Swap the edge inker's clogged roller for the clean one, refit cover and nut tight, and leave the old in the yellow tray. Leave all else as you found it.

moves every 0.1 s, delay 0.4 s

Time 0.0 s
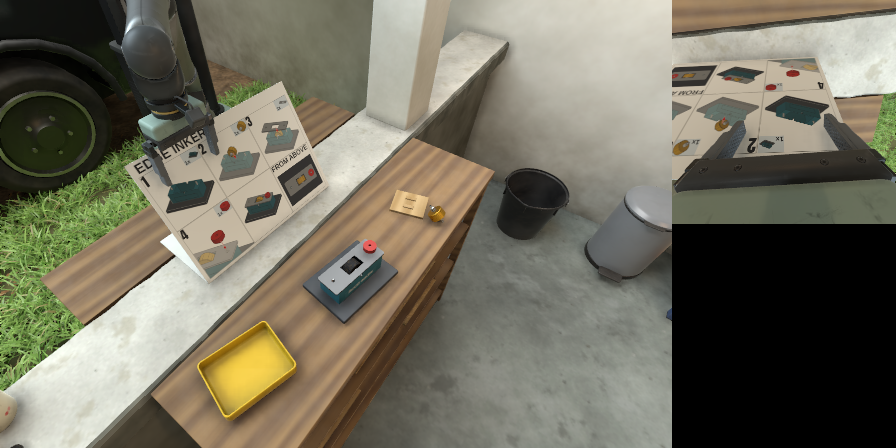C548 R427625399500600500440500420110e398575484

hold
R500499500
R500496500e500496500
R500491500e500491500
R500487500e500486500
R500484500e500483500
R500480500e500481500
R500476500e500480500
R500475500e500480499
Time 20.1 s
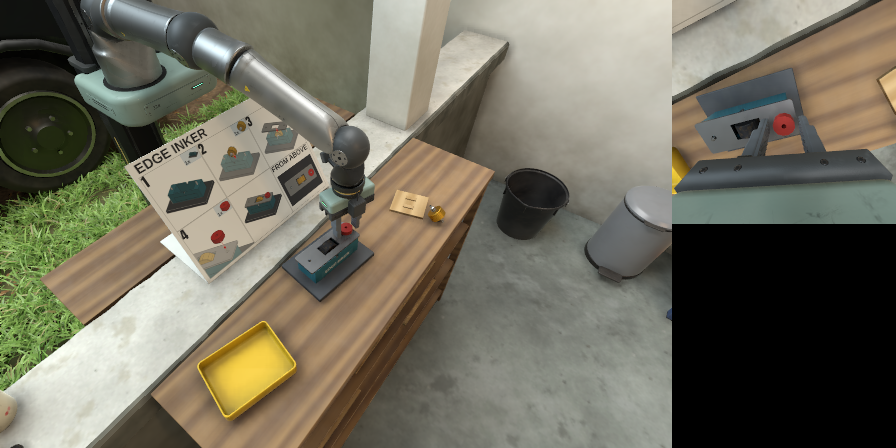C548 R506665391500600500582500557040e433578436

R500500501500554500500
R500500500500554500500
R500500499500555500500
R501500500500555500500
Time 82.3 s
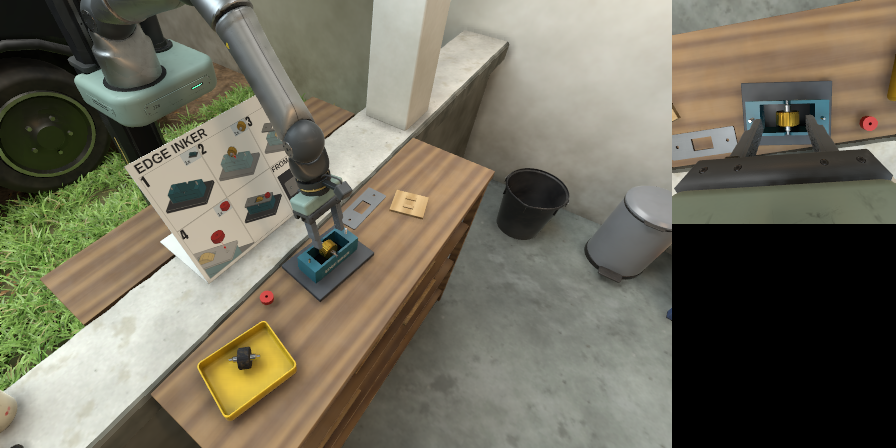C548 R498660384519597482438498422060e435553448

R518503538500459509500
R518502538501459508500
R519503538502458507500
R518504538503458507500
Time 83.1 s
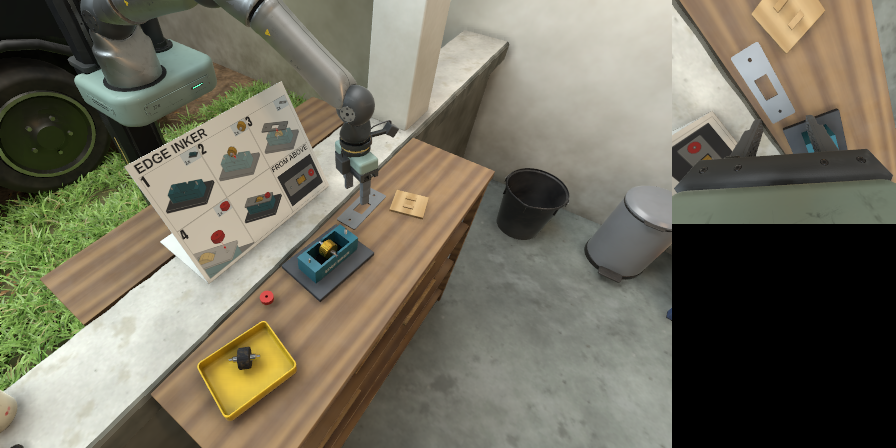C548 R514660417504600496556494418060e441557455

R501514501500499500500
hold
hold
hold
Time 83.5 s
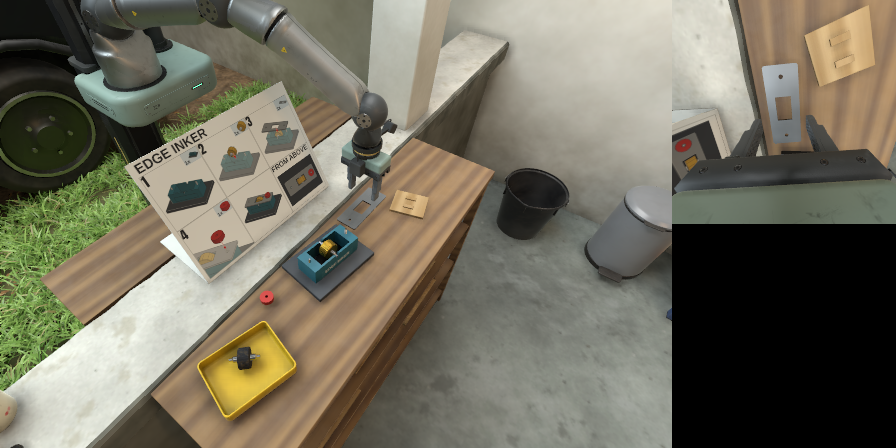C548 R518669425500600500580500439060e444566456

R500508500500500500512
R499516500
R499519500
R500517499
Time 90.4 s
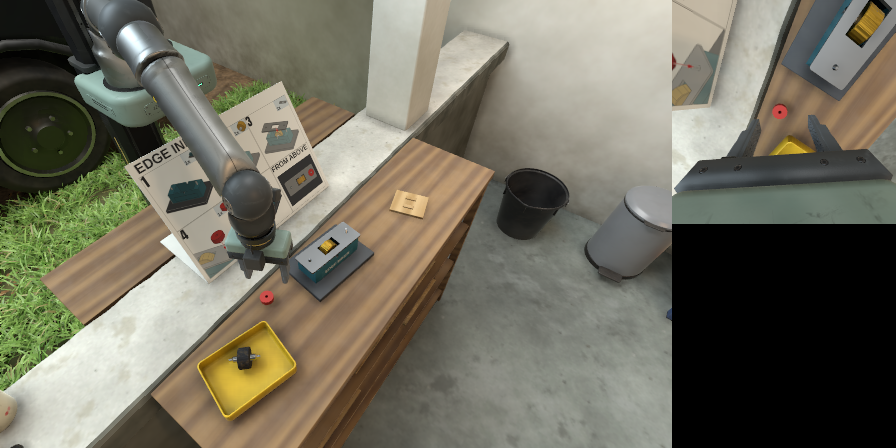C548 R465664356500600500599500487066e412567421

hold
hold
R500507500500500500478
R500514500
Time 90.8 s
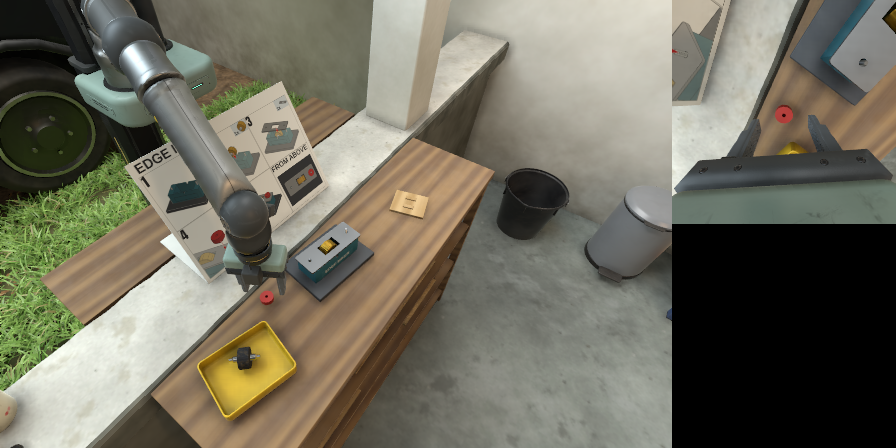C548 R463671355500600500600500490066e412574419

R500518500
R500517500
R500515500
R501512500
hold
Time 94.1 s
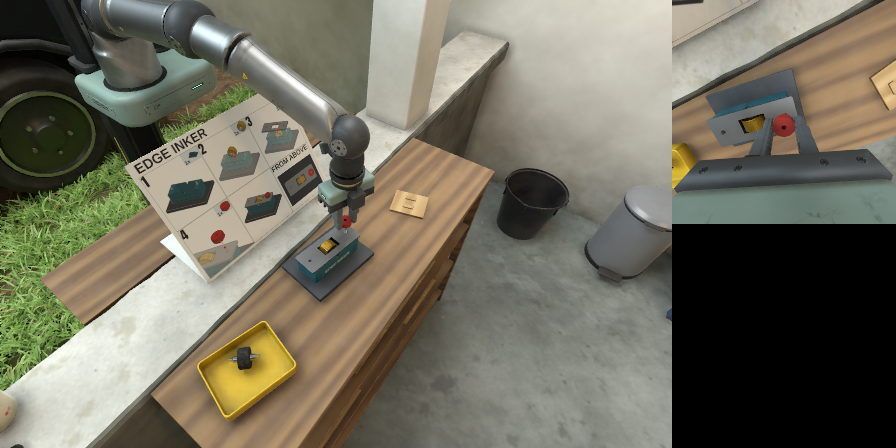C548 R506660391500600500583500556029e433573437

hold
R500501499
R500502498
R500503499
R500503500
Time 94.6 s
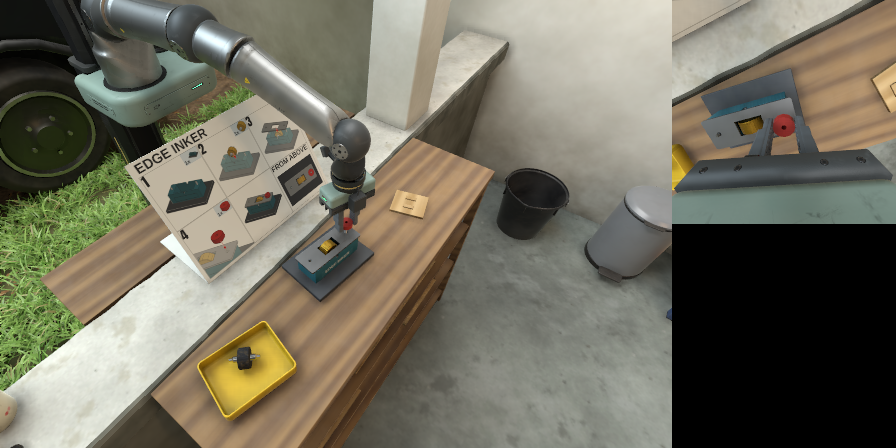C548 R506662391500600500583500556029e433575437

R500503500
R500503500
hold
hold
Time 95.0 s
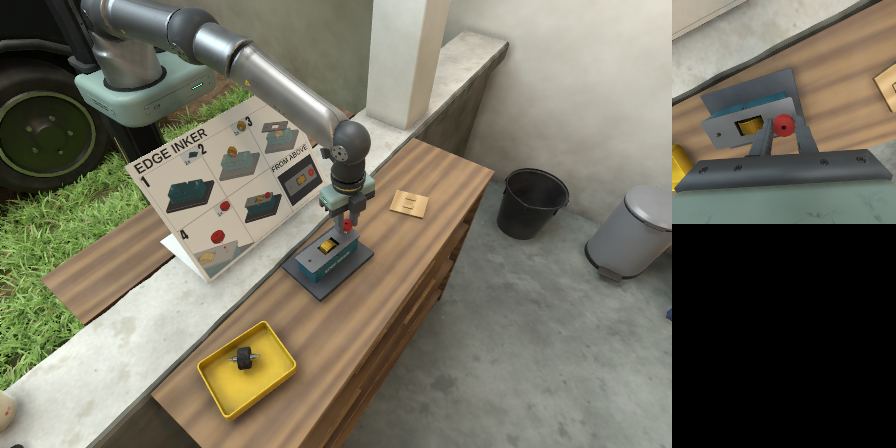C548 R506662391500600500583500556029e434576437

hold
R500501500
R500503500
R500504500
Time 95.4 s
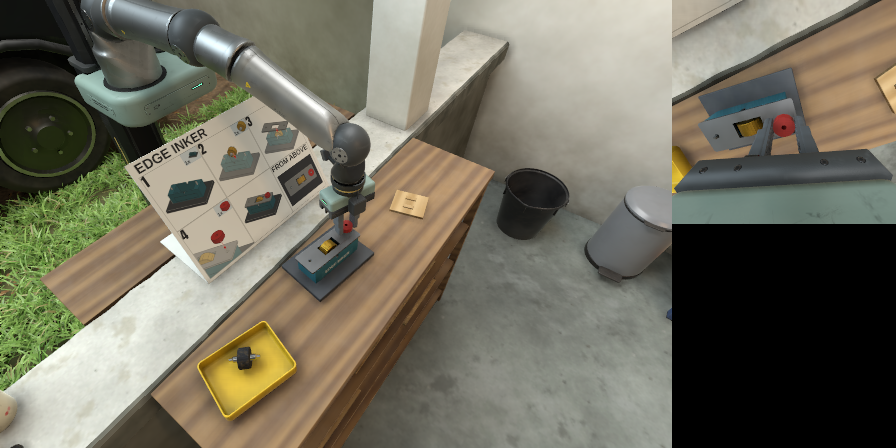C548 R506664391500600500583500556029e434577437

R500503500500504500500
R500502500500523500500
R500501500499543500500
R500501500499553500500
R500501500500554500500
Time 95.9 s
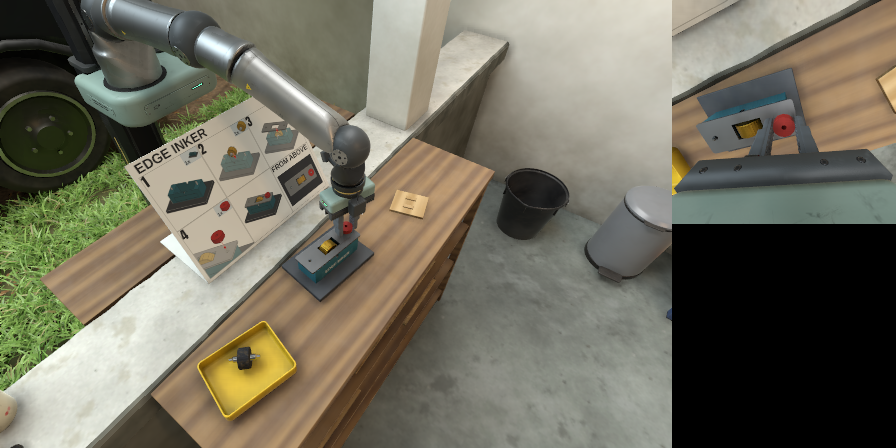C548 R506665391500600500583500555029e434578437

R500501500500554500500
R500501500500554500500
R500501500500555500500
R500501500500555500500
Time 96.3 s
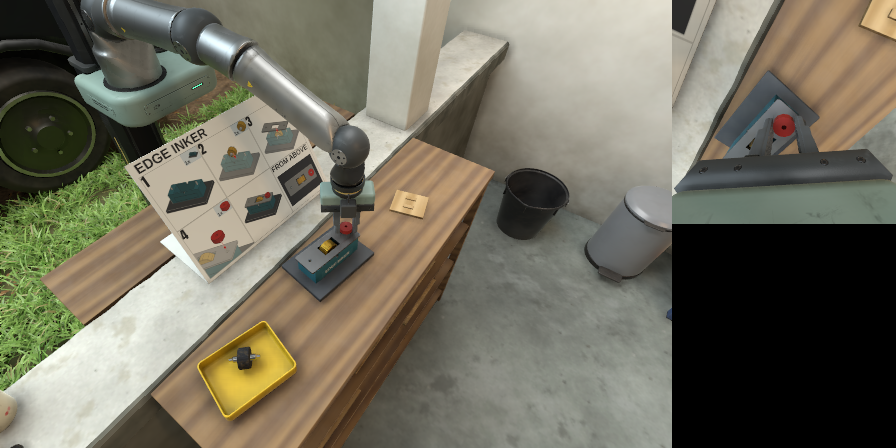C548 R506665391500600500600500494029e435577438

R501501500500554500500
R501501499500554500500
R501501499500555500500
R501501499500555500500
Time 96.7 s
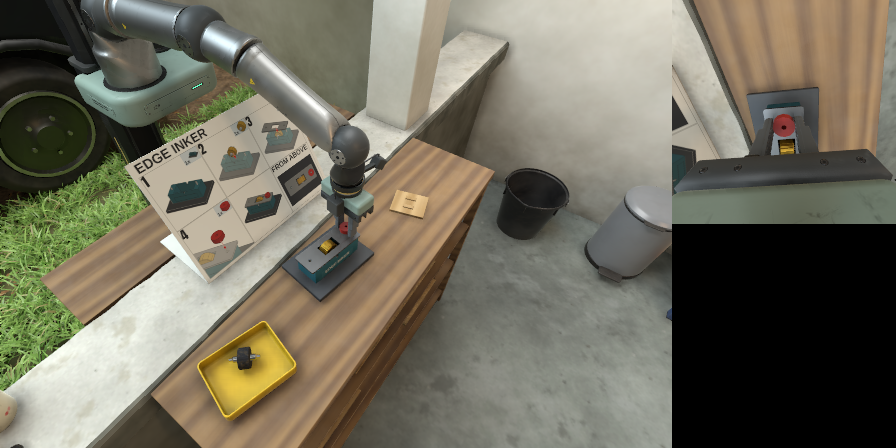C548 R506665391500600500563500422029e436576440

R501501499500554500500
R501501499500554500500
R501501499500555500500
R501501499500554500500
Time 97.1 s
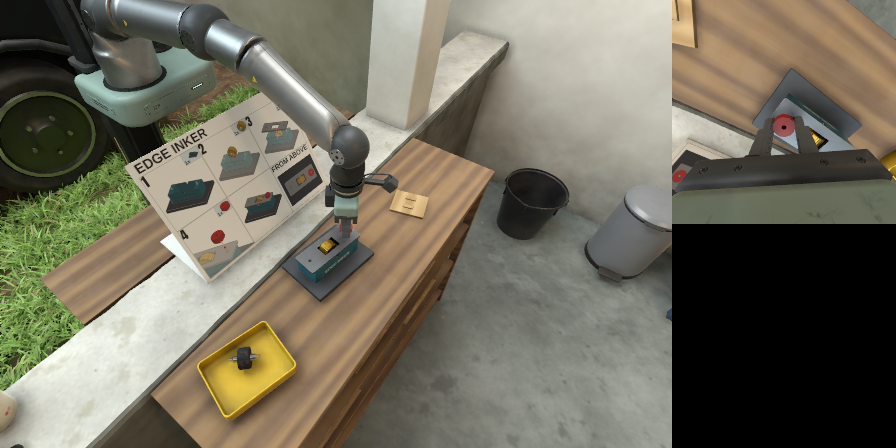C548 R506665391500600500484500401029e438576442

R501501499500554500500
R500501499500555500500
R500501499500555500500
R500501499500554500500
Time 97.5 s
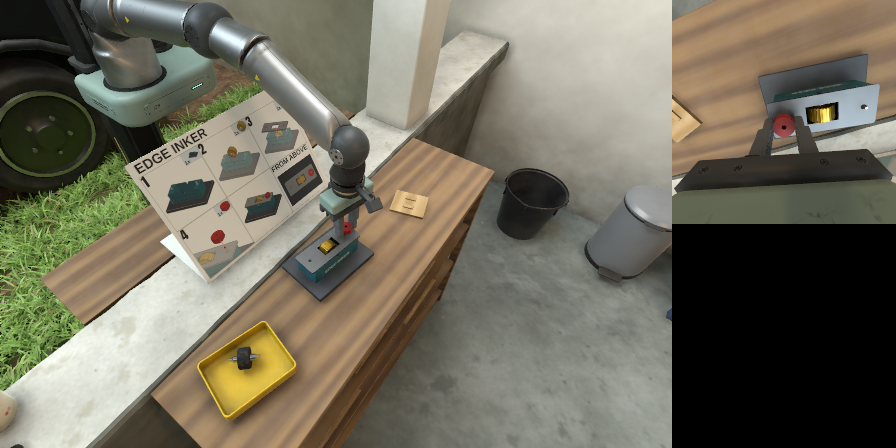C548 R506665391500600500417500445029e439577444

R500501499500554500500
R500501499500554500500
R500501499500555500500
R500501499500555500500
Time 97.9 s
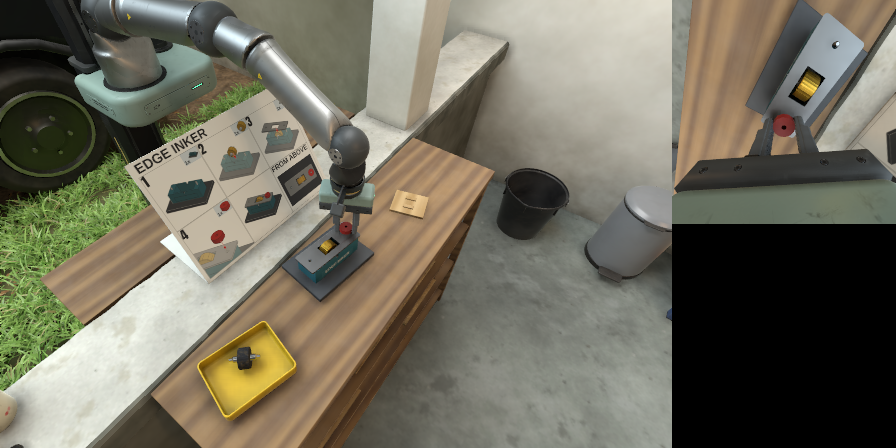C548 R506665391500600500403500525029e441577446

R500501499500554500500
R500501499500550501500
R500501499500532501500
hold
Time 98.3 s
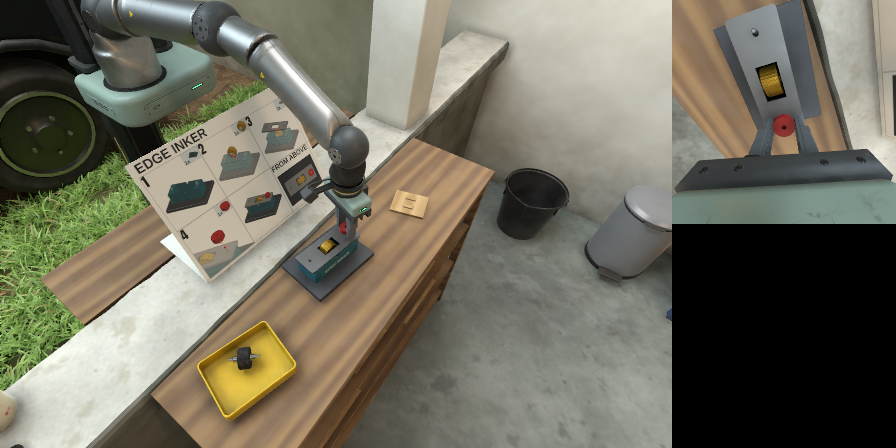C548 R506665391500600500453500588029e442577448

hold
hold
R500501499500500500511
hold
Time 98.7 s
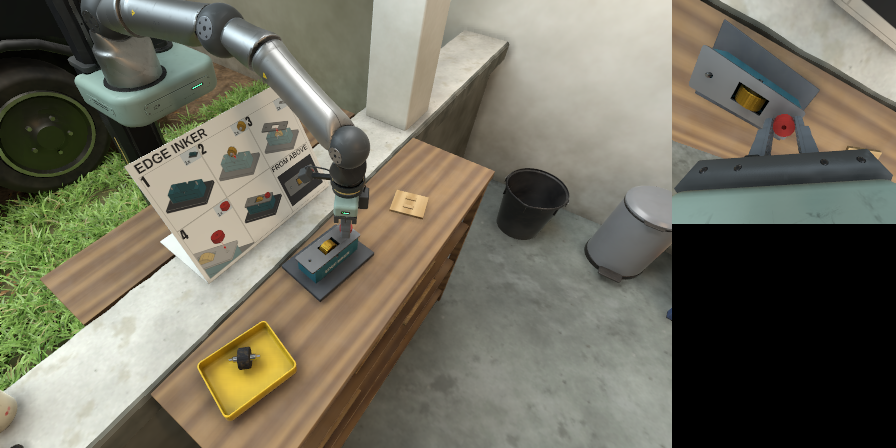C548 R506665391500600500510500599029e443579449

hold
hold
R500499500500487500500
R500500500500465500500
R500500500500450500500
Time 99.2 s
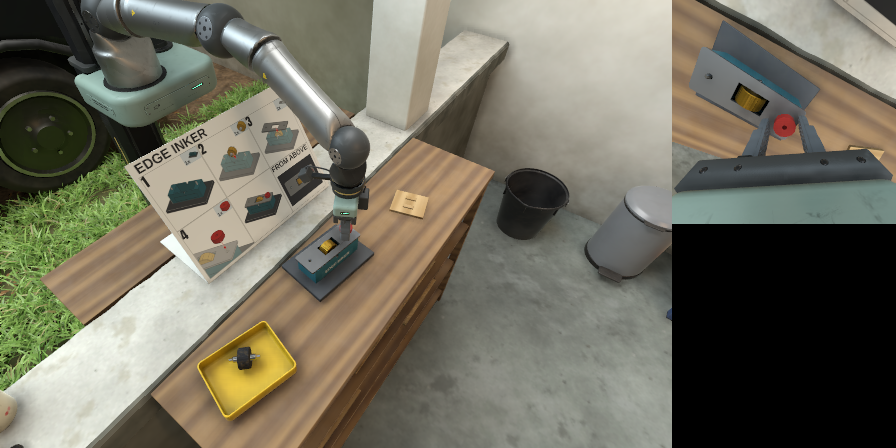C548 R506665391500600500511500599040e443579449

R500500501500446500500
R500499501500446500500e500498498
R500500500500446500500
R500501500500445500500
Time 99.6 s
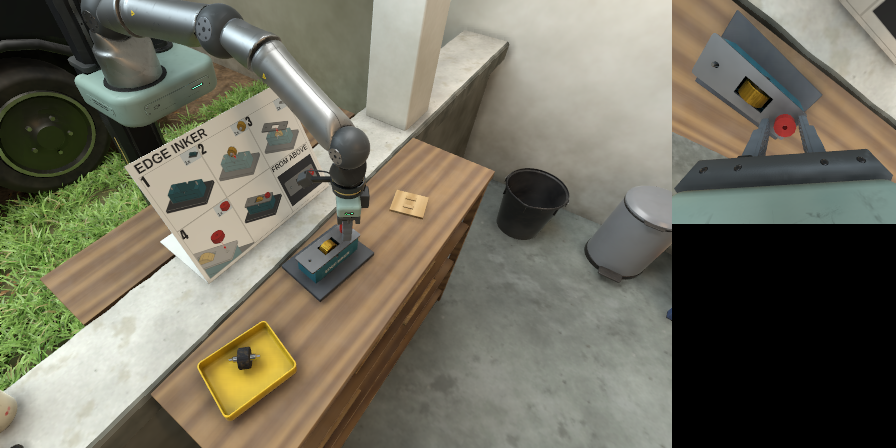C548 R506665391500600500486500599040e443579449

R500500500500445500500
R500499500500446500500
R500500501500446500500
R500500500500446500500
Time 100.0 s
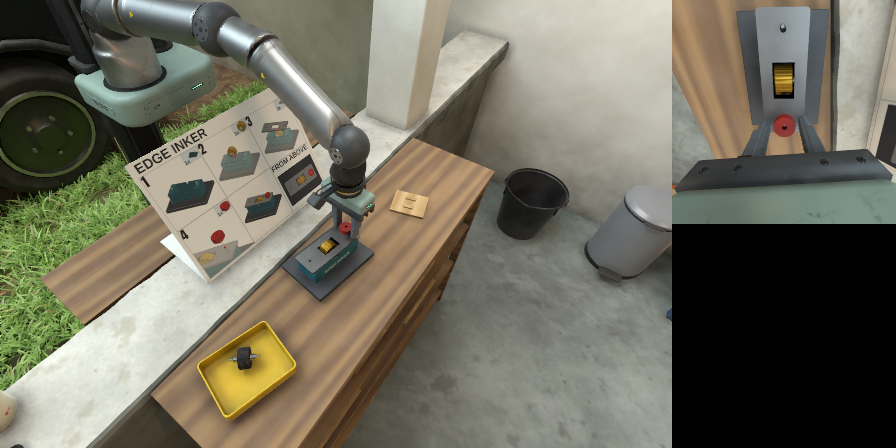C548 R506665391500600500418500557040e442577448

R500499500500446500500
R500500500500446501500
R500500500500445501500
R500500500500445500500
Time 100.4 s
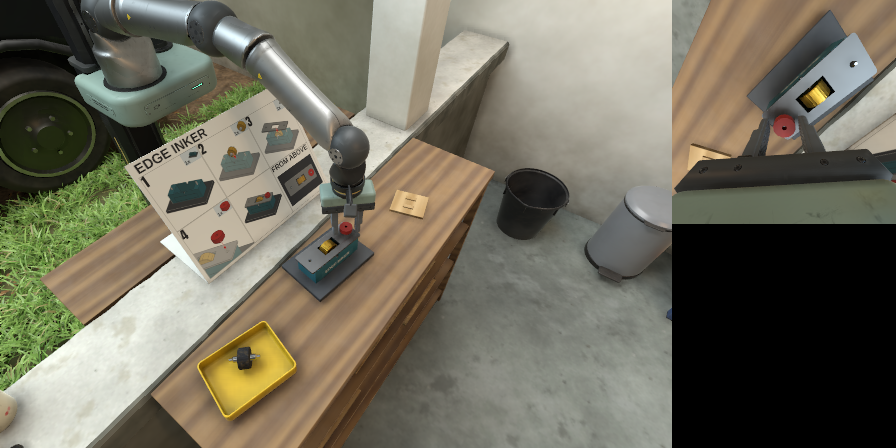C548 R506665391500600500403500477040e440576446

R500500501500446500500
R500500501500446500500
R500500500500446500500
R500500500500446500500
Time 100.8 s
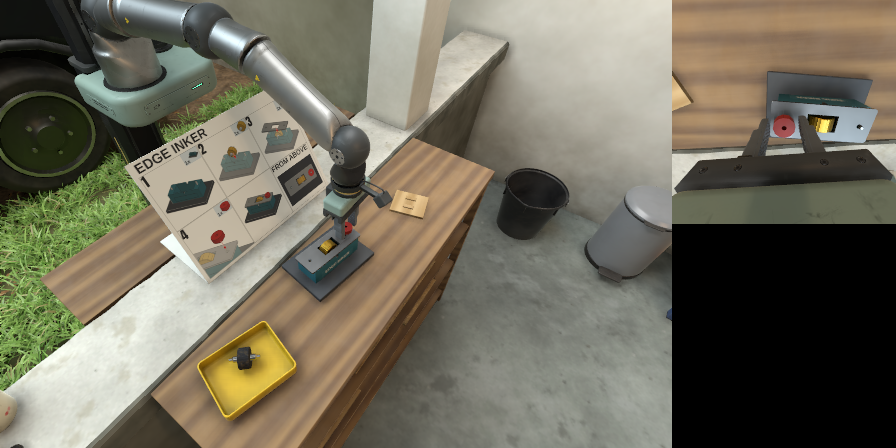C548 R506665391500600500452500413040e439577443

R500500500500445500500
R500500500500446500500
R500500500500446500500
R500500500500445500500
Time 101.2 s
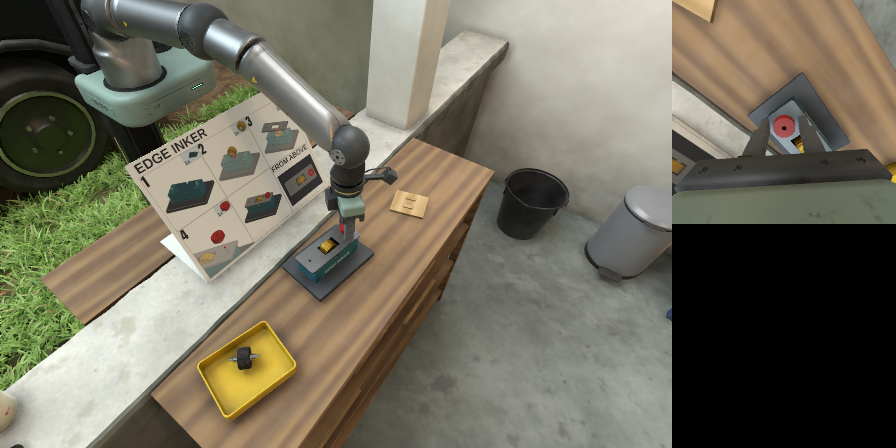C548 R506665391500600500532500405040e437576441

R499500500500446500500
R500500500500446500500
R501500500500446500500
R500500500500458500500
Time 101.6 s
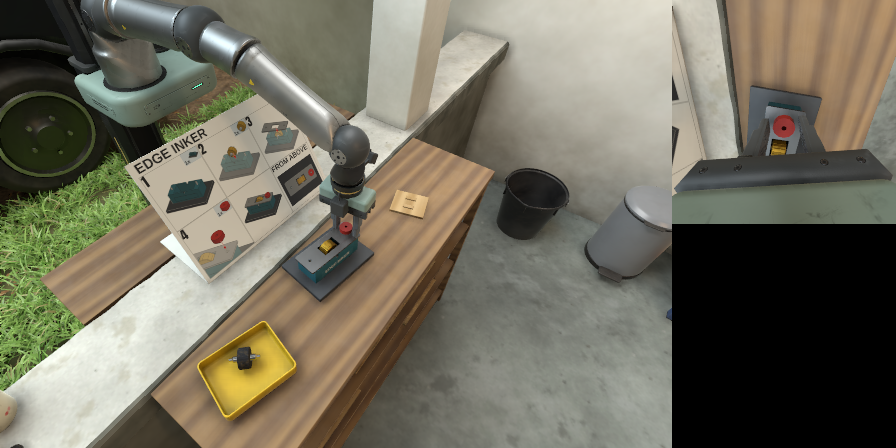C548 R506665391500600500592500460040e436577439

R499500500500480500500
R500500500
hold
hold
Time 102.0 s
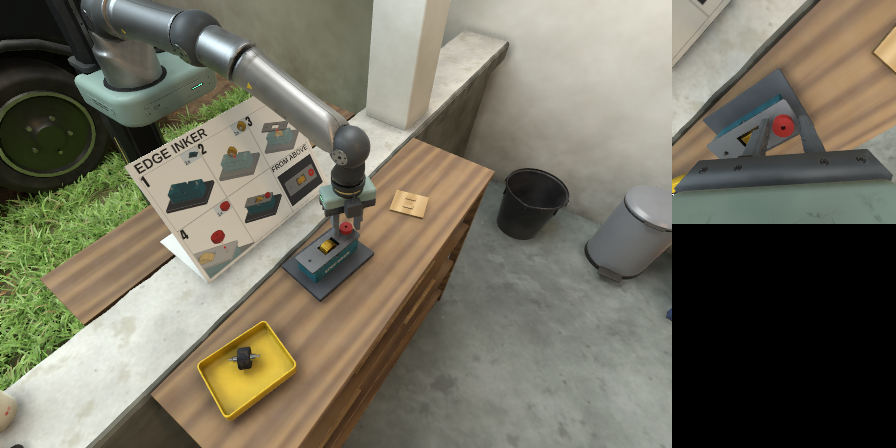C548 R506665391500600500591500541040e434577437

R500500500500500500460
hold
hold
hold
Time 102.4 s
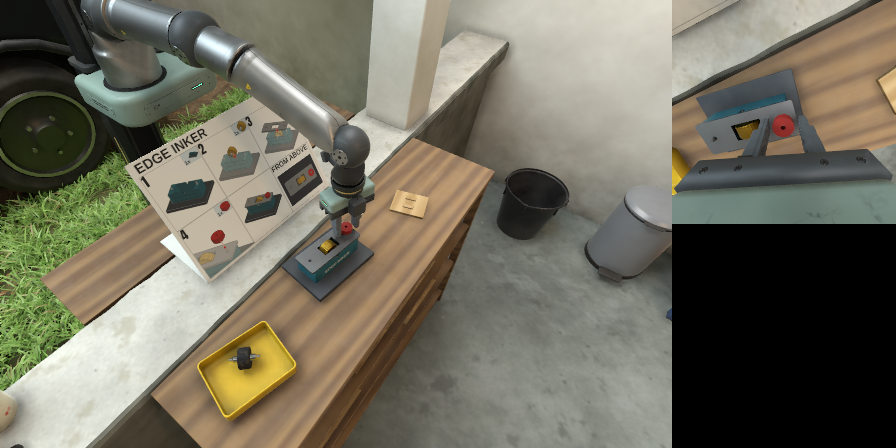C548 R506665391500600500583500556040e434577437

R500500500500513500500
R500500500500535500500
R501500500500549500500
R501500501500554500500
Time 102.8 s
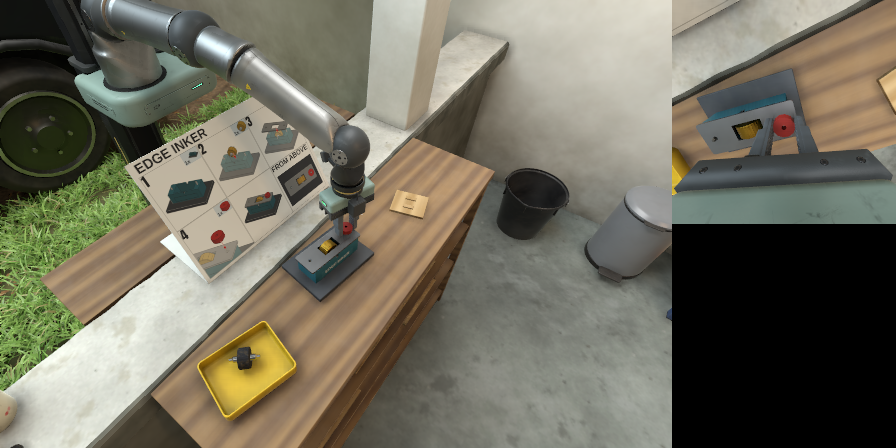C548 R506665391500600500583500556028e434577437

R500500500500554500500
R500500500500554500500
R500500500500554500500
R500500501500555500500
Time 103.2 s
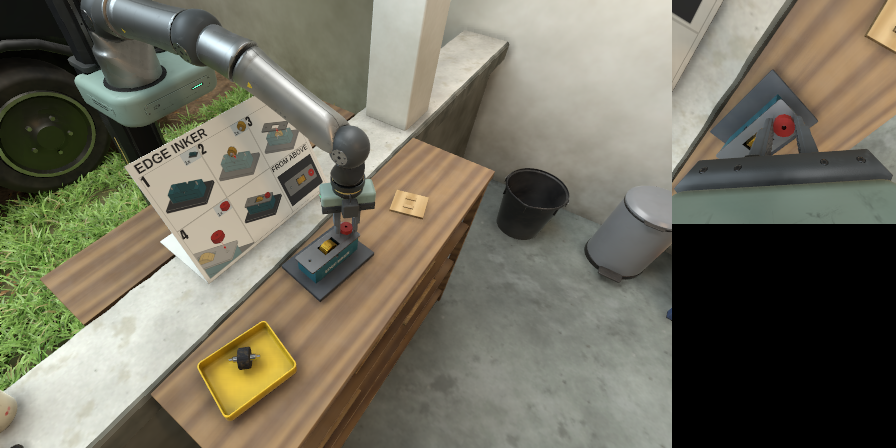C548 R506665391500600500600500504028e434577438

R500500501500555500500
R500500501500554500500
R500500501500554500500
R500500501500554500500
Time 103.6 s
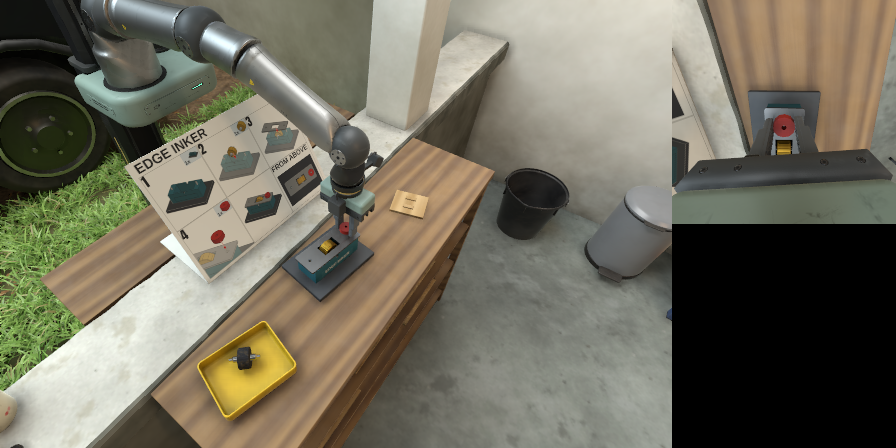C548 R506665391500600500571500429028e436577440

R500500501500554501500
R500500501500555501500
R500500501500555500500
R500500501500554500500
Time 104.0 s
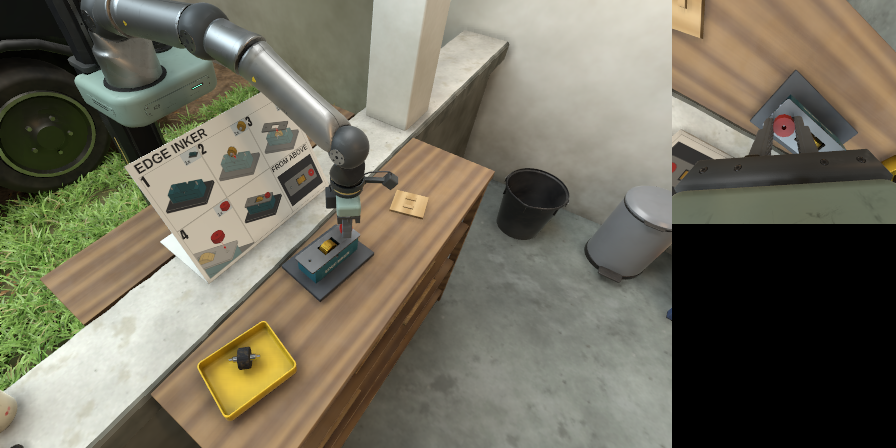C548 R506665391501600500495500400028e437576442

R500500501500554500500
R500500501500555500500
R500500501500554500500
R500500501500554500500
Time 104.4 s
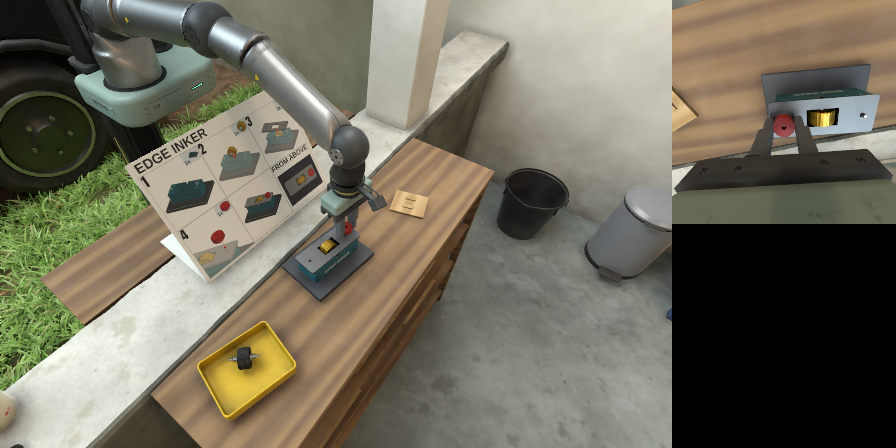C548 R506665391500600500423500437028e439576444

R500500501500554500500
R500500501500555500500
R501500501501555500500
R501500501500554500500
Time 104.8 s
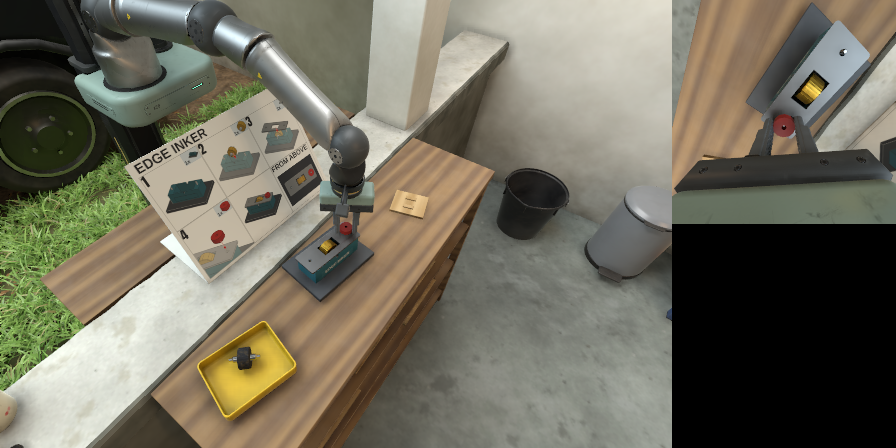C548 R506665391500600500400500504028e441576446

R501500501500554500500
R501500501500555500500
R501500501500542500500
R501500501500520500500
